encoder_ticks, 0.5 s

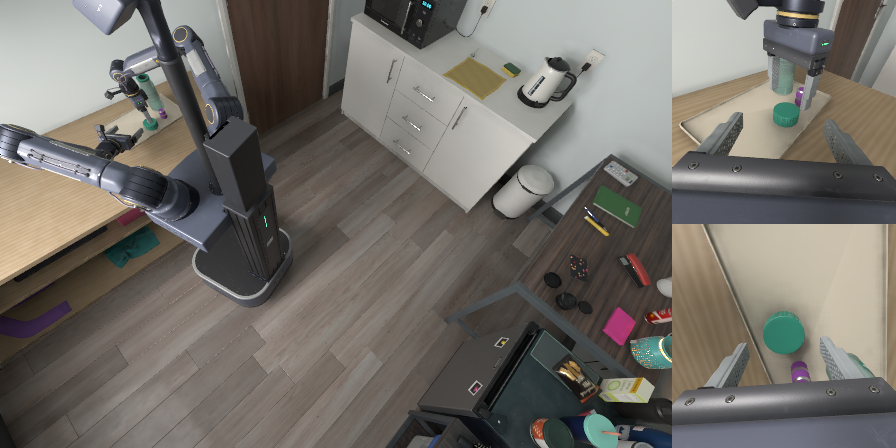R joints 24 67 46 77 110 -70 -29, 570 -181 77, 0 0 -100, 94 -35 0, 84. L joints 11 67 13 104 109 41 -3, 520 -52 114, 41 -87 -27, -91 -42 0, 96. Torso joints 540. Base. Camera -665 452 1186, 15 -46 -88, -88 -47 10
2326,2811,2573,2925,3298,1255,1715,84,2169,2806,2200,3228,3284,2517,2009,96,540,0,0,2048

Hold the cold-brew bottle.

2336,2864,2562,2911,3257,1283,1721,44,2169,2807,2200,3227,3284,2517,2009,96,541,0,0,2048
